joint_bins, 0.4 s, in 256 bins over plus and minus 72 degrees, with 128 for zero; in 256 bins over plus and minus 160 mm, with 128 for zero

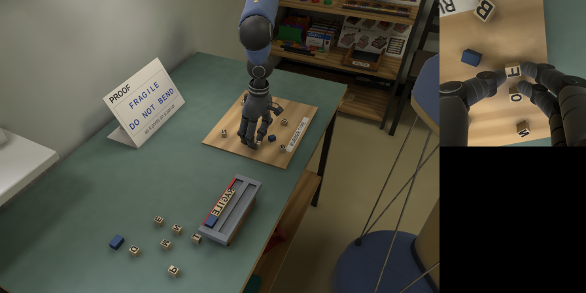R joints 95 53 -113 127 -70 -10 122, 576 -273 37, 3 3 -100, 78 63 4, 16, tips 0 -20 177, 15 20 179, -15 17 178. Torso joints 667. Camera 783 595 797, -7 -75 -66, -99 14 -4

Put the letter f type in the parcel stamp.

128 128 128 128 128 128 128 0 128 137 125 128 120 125 128 124 125 128
